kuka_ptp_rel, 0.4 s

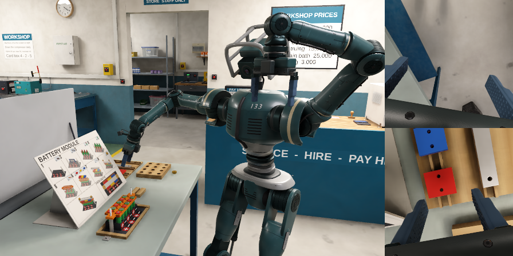R joints 66 98 -88 105 -113 60 72, 348 -575 77, 20 -27 -94, -81 -59 0, 63. L joints -8 138 44 99 -36 104 -141, 330 255 494, 0 0 -100, 0 100 0, 110. Torso joints 455. Base. Camera 1078 711 610, -67 -71 -23, -73 68 1

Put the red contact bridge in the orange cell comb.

R: PTP_REL {A1 -1.21, A2 -4.60, A3 -0.56, A4 -6.32, A5 -0.12, A6 -2.11, A7 -0.67}
